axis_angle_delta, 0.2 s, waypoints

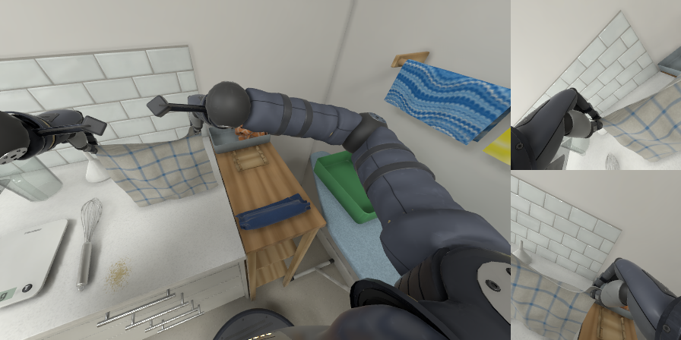R 571 -17 1175, 37 27 -89, 93 -1 38, 0, tips 12 43 124, 17 53 126, 7 45 63, -10 43 56, -22 41 51. L 575 220 1177, 38 8 -92, -93 0 -38, 0, tips 13 -41 125, 17 -50 125, 6 -45 63, -10 -43 56, -22 -42 51. Base. Head -20 46. Camera 126 -28 1443, 66 -24 -72, -34 -94 0

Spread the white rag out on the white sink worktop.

right position: 1.0 0.0 -1.1; rotation: 0.11 0.99 0.10 0.6; thumb: 0.6 2.4 -1.1; index: 0.5 -2.5 -1.2; middle: 0.0 0.0 0.0; ring: 0.0 0.0 0.0; little: 0.1 0.0 0.0
left position: 1.1 0.0 -1.0; rotation: -0.42 0.91 0.00 0.7; thumb: 0.5 -2.6 -1.1; index: 0.4 2.3 -1.2; middle: 0.0 0.0 0.0; ring: 0.0 0.0 0.0; little: 0.1 0.1 0.1
